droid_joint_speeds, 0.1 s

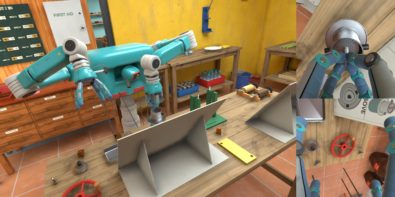R joints 72 69 -35 119 79 -101 99, 474 -280 1094, 47 0 -88, 69 -62 37, 126, tips 0 -73 123, 72 0 123, 0 72 123, -72 0 123. L joints 104 26 -86 86 -74 80 160, 440 1 964, -1 1 -100, 13 99 1, 3, tips 0 9 123, 8 0 123, 0 -8 123, -9 0 123. Torso joints 409. Base. Camera 1095 -339 1358, -82 38 -43, 47 88 -11

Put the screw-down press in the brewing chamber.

[0.00, 0.00, 0.00, 0.00, 0.00, 0.00, 0.00, 0.00, 0.000, 0.000, 0.000, 0.000, 0.000, 0.000, 0.000, 0.000, 0.000, 0.000, 0.000, 0.000, -0.04, -0.01, -0.03, 0.02, -0.04, -0.04, 0.02, 1.00, 0.000, 0.000, 0.000, 0.000, 0.000, 0.000, 0.000, 0.000, 0.000, 0.000, 0.000, 0.000, 0.000, 0.000, 0.000, 0.00]
